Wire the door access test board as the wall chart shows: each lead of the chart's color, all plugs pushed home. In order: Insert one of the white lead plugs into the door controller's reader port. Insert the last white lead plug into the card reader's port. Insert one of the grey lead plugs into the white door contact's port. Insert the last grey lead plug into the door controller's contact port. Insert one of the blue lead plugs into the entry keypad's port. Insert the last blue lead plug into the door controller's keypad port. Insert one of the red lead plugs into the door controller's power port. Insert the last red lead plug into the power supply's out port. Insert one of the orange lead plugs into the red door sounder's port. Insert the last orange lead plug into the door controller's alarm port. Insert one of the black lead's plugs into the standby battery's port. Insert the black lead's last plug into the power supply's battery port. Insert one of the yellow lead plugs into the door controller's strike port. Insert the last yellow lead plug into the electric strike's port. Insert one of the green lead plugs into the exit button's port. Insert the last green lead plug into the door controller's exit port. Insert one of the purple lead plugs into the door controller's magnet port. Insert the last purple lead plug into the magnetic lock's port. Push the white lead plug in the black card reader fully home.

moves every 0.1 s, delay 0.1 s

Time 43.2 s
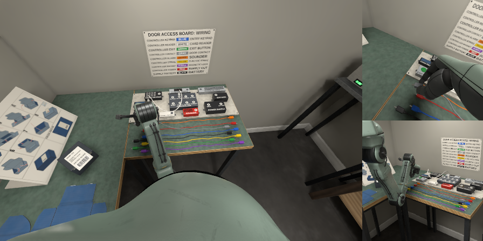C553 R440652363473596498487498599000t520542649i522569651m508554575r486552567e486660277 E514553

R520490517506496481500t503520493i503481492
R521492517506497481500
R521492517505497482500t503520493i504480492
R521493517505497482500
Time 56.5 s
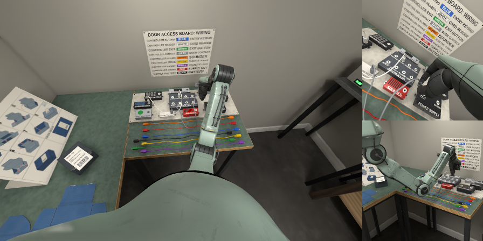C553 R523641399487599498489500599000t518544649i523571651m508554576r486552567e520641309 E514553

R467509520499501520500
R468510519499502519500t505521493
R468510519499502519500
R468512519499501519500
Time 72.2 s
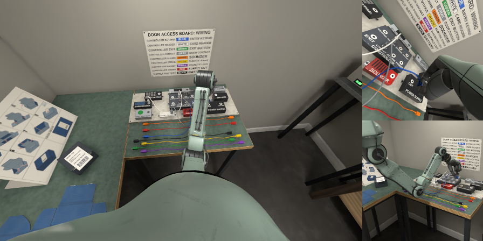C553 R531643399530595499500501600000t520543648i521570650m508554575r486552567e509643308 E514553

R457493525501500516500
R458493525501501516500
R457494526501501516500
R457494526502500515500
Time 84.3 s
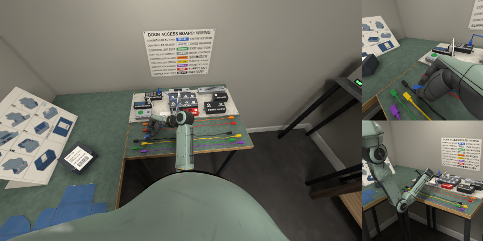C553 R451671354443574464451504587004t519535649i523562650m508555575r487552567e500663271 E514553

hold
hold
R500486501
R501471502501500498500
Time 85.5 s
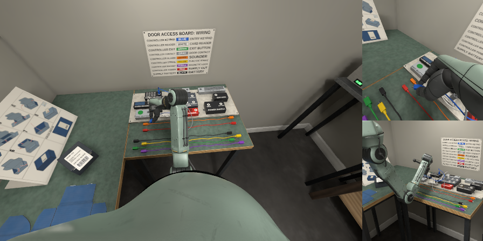C553 R458655372471594482452502588002t519539649i524565651m508555575r487552567e497655291 E514553

R510494530511500484500t505520494i495478491
R510494530511500485500t509520494i493480491
R510495530510501485500t507515496i495484494m500499501r500499501
R511495530510501484500t508519495i503482493
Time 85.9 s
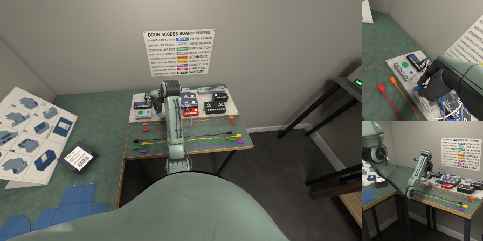C553 R464652388497600500453499588002t514537649i522562650m508555575r487552567e492650299 E514553

R510495531511500484500t505521494i503481493
R510496531511500484500t504522493i502480492
R510496530511500484500
R510496530512500484500i504479491
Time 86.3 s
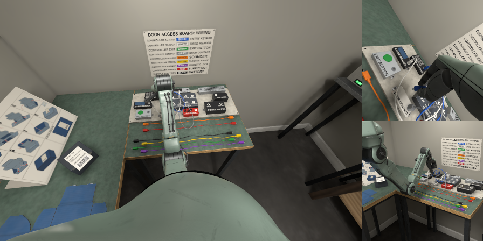C553 R470650402521597514453497588002t513537649i523563651m508554576r487551568e488646304 E514553

R511496531512501485500
R511497531511501485500
R511498530511500484500t506521494r500500499
R510500530511500484500
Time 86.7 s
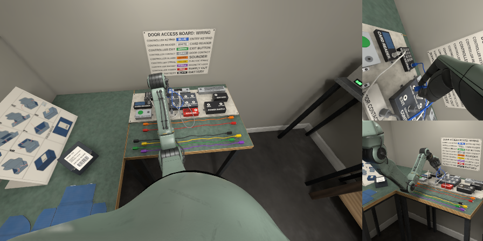C553 R475648415540588526453495588001t512537648i522562650m508554576r487551568e486645306 E514553

R507510524510500486500t505521494
R505520517508499489500t510522494i504480492
R503524508505499494500
R501522502
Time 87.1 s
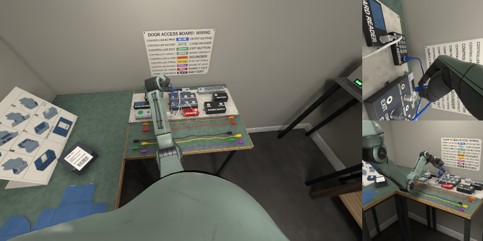C553 R480651426557573537452494588001t510538648i522562650m508554576r487551567e484645305 E514553

R500515500t509520495i503483493m500501499
R500507500t508514497i502488496r500501500
R500502500t508512498i502490497
Rt507513497
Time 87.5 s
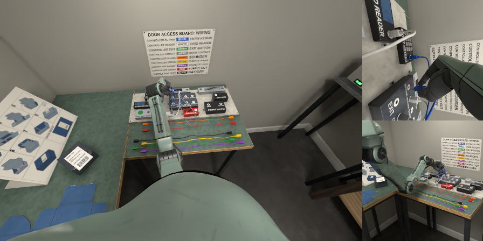C553 R480657427558572538452493587003t513537649i522563650m508554575r487552567e484647303 E514553

Rt505514497i502488496
hold
hold
hold
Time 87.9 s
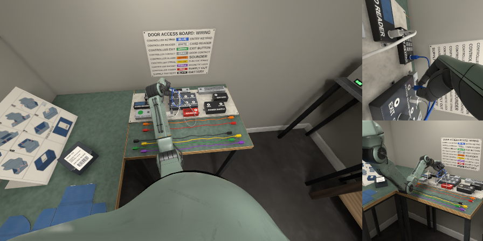C553 R480657427558572538452492587004t517535650i523562650m508555575r487552567e484647302 E514553

hold
hold
hold
hold
R500503498506500501500
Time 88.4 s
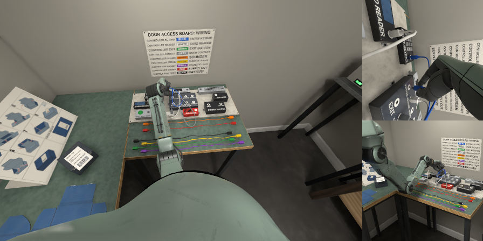C553 R480657427558572538452492587004t517535650i523562650m508555575r487552567e484647302 E514553

R500506497511500503500
R501508497508500502500t504517496i502488496
R501506498t504516496i502489496
R501505500501500500500
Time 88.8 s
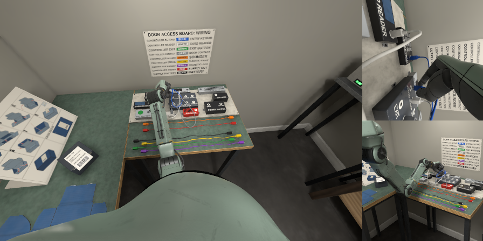C553 R480659426556569546452482586004t517535650i523562650m508555575r487552567e486651297 E514553

R501505500
R501505499t504518496i501488496
R502506500t505520495i502486495
Rt504522495i502485494
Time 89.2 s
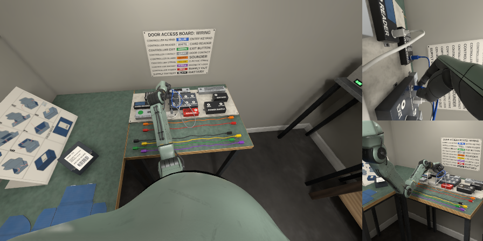C553 R480660426556568547452481586004t516535650i523561650m508555575r487552567e486651296 E514553

Rt505524494i503482493
Rt506525493i504480492
R501504500t506526492i504477490
hold
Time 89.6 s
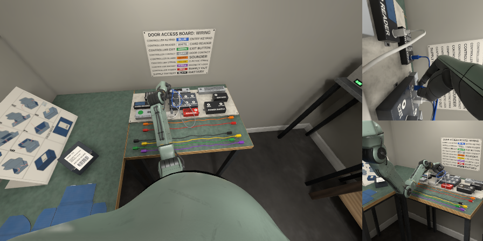C553 R480660426556568547452481586003t515537649i522563650m508555575r487552567e486652296 E514553

hold
hold
hold
hold
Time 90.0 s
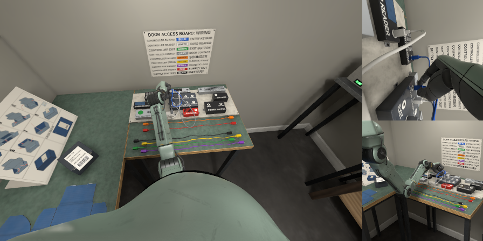C553 R480660426556568547452481586002t515538649i524563651m508555575r487552567e486652296 E514553

R502505500t507528491i503474488
Rt508531489i504471486
R503506499i504470486
R503507499t508532489
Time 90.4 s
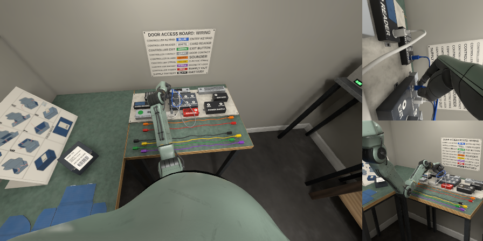C553 R480661426556568547452481586002t514538649i522563650m508555575r487552567e486652296 E514553

R504509499
R504510499
R505512499
R506514499
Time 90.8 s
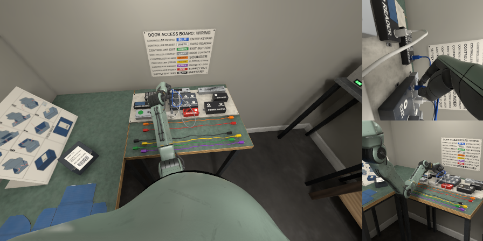C553 R480661426556568548452480585001t513539649i523563651m508555575r487552567e486652295 E514553

hold
hold
hold
hold
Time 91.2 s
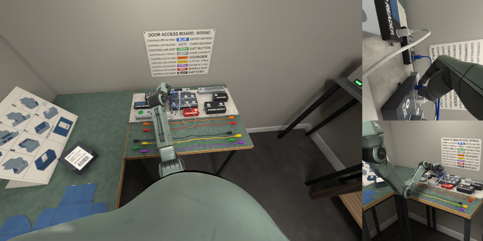C553 R481662426556568548452480585001t514539649i523563651m508555575r487552567e487652295 E514553

R503505500t508530489i505470486m500499501r500499501
R501502500t508521493i503483493m500499504r500498504
R501502501t506506498i500501498m500498509r500496508
R501502500t505497499i498513499m500501509r500500508
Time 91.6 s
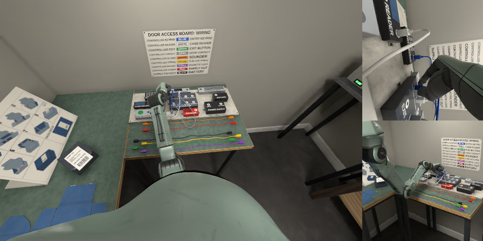C553 R480662425556568547452481586001t515538649i524564651m508553579r487550571e486652295 E514553

Rt505496500i497515500m500500507r500499507
Rt504495500i497514499m500500506r500499506
Ri498506500m500500503
R499498499t500499500i499500500m499500503
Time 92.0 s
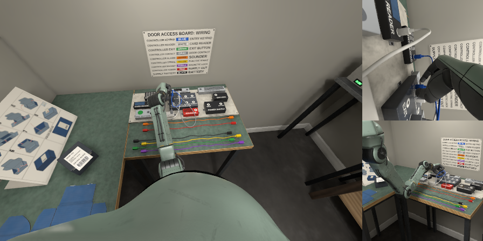C553 R480663425556569546452481586013t520534649i520579650m508553588r487548579e486652295 E514553

R494492495m499499503
R489485490500500501500t499501500i500498500
R487478488497501506500m500500501
R489475488494502512500
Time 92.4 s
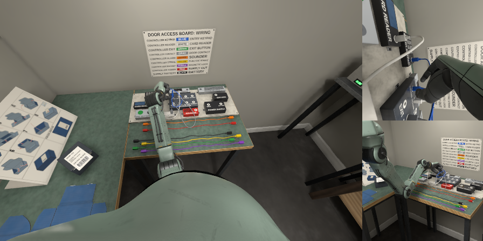C553 R477658422555570546452481586012t520534648i520578650m508552591r487548580e485652294 E514553

R492475486493503515500m500501499
R494479483492503516500m500500499
R494485480492503517500
R492492476492503517500
